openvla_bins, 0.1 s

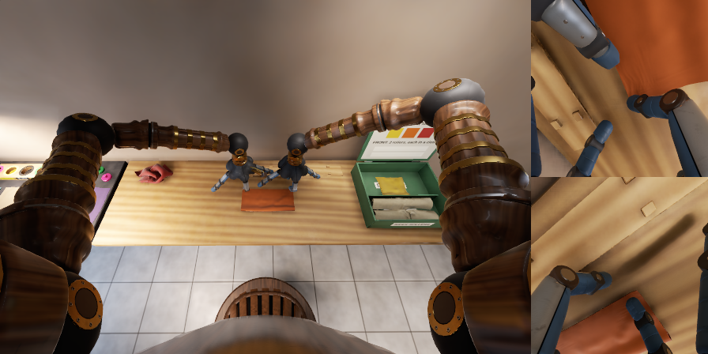R 118 24 990, -1 51 86, 17 85 -50, 36, tips 0 -28 179, 140 0 163, 0 27 179, -146 0 158. L -107 25 990, -1 51 86, 34 81 -48, 35, tips 0 28 179, 145 0 159, 0 -27 179, -144 0 160. Base. Head 0 56. Camera 872, 0 -55 -83

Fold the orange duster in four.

128 125 125 128 128 128 53 128 127 128 127 128 129 128 129 128 128 128 128 128 125 125 128 128 128 51 128 128 128 128 128 128 128 128 128 128 128 128 128 128 128 128 128
